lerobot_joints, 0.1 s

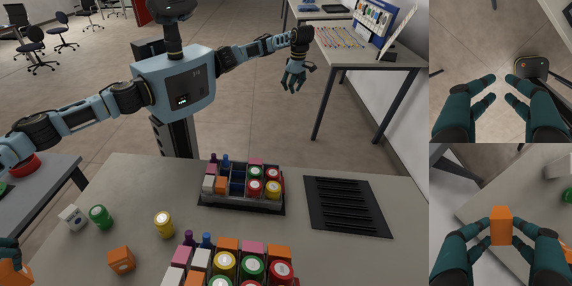R joints 95 95 -89 57 86 -95 -133, 295 -721 146, 0 0 -100, -8 100 0, 30, tips 18 -22 130, 19 25 131, -19 25 131, -19 -22 131. L joints 129 96 -105 123 -80 112 -67, 332 400 231, 0 0 -100, -10 -100 0, 14, tips 18 15 131, 19 -15 131, -19 -16 131, -19 15 131. Torso joints 673. Base. Camera 810 -420 703, -60 45 -66, 64 76 -6
{"right_j1.pos": 95.4, "right_j2.pos": 95.4, "right_j3.pos": -88.8, "right_j4.pos": 57.4, "right_j5.pos": 86.2, "right_j6.pos": -95.2, "right_j7.pos": -132.8, "right_grip.pos": 27, "right_thumb_x.pos": 18.5, "right_thumb_y.pos": -22.0, "right_thumb_z.pos": 130.4, "right_index_x.pos": 18.6, "right_index_y.pos": 24.5, "right_index_z.pos": 131.0, "right_middle_x.pos": -18.6, "right_middle_y.pos": 24.8, "right_middle_z.pos": 131.0, "right_ring_x.pos": -18.6, "right_ring_y.pos": -21.8, "right_ring_z.pos": 130.8, "left_j1.pos": 128.8, "left_j2.pos": 96.5, "left_j3.pos": -105.1, "left_j4.pos": 122.8, "left_j5.pos": -80.3, "left_j6.pos": 112.1, "left_j7.pos": -66.9, "left_grip.pos": 12, "left_thumb_x.pos": 18.2, "left_thumb_y.pos": 14.7, "left_thumb_z.pos": 131.4, "left_index_x.pos": 18.6, "left_index_y.pos": -15.3, "left_index_z.pos": 130.8, "left_middle_x.pos": -18.6, "left_middle_y.pos": -15.6, "left_middle_z.pos": 131.2, "left_ring_x.pos": -18.6, "left_ring_y.pos": 15.2, "left_ring_z.pos": 130.6, "t1.pos": 672.7, "forward.pos": 0.0, "left.pos": 0.0, "turn_left.pos": 0.0}

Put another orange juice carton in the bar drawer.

{"right_j1.pos": 99.9, "right_j2.pos": 100.6, "right_j3.pos": -83.6, "right_j4.pos": 75.6, "right_j5.pos": 84.3, "right_j6.pos": -105.1, "right_j7.pos": -123.4, "right_grip.pos": 14, "right_thumb_x.pos": 18.5, "right_thumb_y.pos": 0.3, "right_thumb_z.pos": 121.3, "right_index_x.pos": 18.6, "right_index_y.pos": -10.5, "right_index_z.pos": 114.3, "right_middle_x.pos": -18.6, "right_middle_y.pos": -9.9, "right_middle_z.pos": 114.4, "right_ring_x.pos": -18.6, "right_ring_y.pos": 11.6, "right_ring_z.pos": 114.5, "left_j1.pos": 127.9, "left_j2.pos": 96.4, "left_j3.pos": -104.0, "left_j4.pos": 122.7, "left_j5.pos": -80.2, "left_j6.pos": 112.1, "left_j7.pos": -66.9, "left_grip.pos": 12, "left_thumb_x.pos": 18.2, "left_thumb_y.pos": 14.7, "left_thumb_z.pos": 131.4, "left_index_x.pos": 18.6, "left_index_y.pos": -15.1, "left_index_z.pos": 130.7, "left_middle_x.pos": -18.6, "left_middle_y.pos": -15.3, "left_middle_z.pos": 131.2, "left_ring_x.pos": -18.6, "left_ring_y.pos": 15.1, "left_ring_z.pos": 130.6, "t1.pos": 671.8, "forward.pos": 0.1, "left.pos": 0.0, "turn_left.pos": 0.0}
